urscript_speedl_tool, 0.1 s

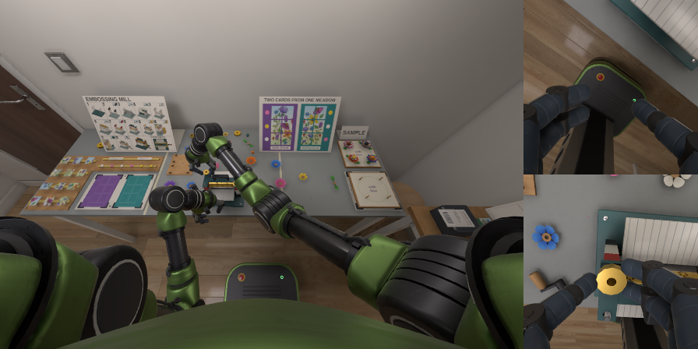R -252 658 435, 1 100 1, 99 -1 17, 20, tips 0 -20 146, 12 18 147, -12 16 147. L -198 669 240, 0 100 0, 86 0 52, 38, tips 0 28 146, 12 -27 147, -12 -27 147. Base. Head 0 57. Camera 800, 0 84 54, 100 0 0

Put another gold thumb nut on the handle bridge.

speedl(in_tool([-0.004, -0.001, -0.001, 0.04, 0.00, -0.44]), a=5) # right
rq_move(207) # right
set_thumb([0.000, -0.014, 0.002]) # right
set_index([0.000, 0.018, 0.002]) # right
set_middle([0.000, 0.018, 0.001]) # right
speedl(in_tool([0.000, 0.000, 0.000, 0.00, 0.00, 0.00]), a=5) # left
rq_move(178) # left
set_thumb([0.000, 0.000, 0.000]) # left
set_index([0.000, 0.000, 0.000]) # left
set_middle([0.000, 0.000, 0.000]) # left
set_base([0.000, 0.000, 0.00])
set_head([0.00, 0.00])
